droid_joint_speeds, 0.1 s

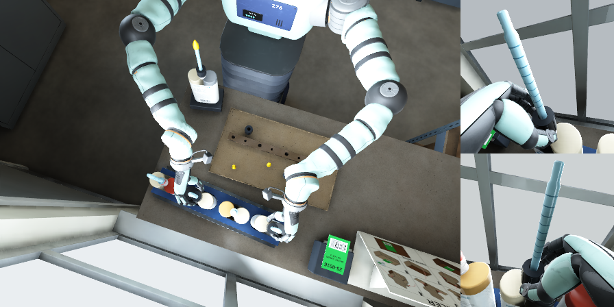R joints 107 37 -99 65 88 -42 108, 710 -22 244, 17 53 -83, 95 -31 -1, 34, tips 11 17 104, 18 64 106, 3 64 105. L joints 101 53 -93 69 84 -60 118, 729 223 245, 31 -36 -88, -76 -65 0, 34, tips 14 -15 105, 17 -62 105, 3 -62 105. Torso joints 229. Base. Camera 721 90 1061, -20 -7 -98, -31 95 0

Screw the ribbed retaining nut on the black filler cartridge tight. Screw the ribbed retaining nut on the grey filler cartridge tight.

[-0.52, -0.09, 1.05, -0.60, 1.13, -0.35, -2.37, 0.56, 0.000, 0.000, 0.000, 0.000, 0.000, 0.000, 0.000, 0.000, 0.000, 0.19, -0.30, -0.23, -0.15, 0.24, -0.77, 1.17, 0.56, 0.000, 0.000, 0.000, 0.000, 0.000, 0.000, 0.000, 0.000, 0.000, -0.003, 0.000, 0.000, 0.00]
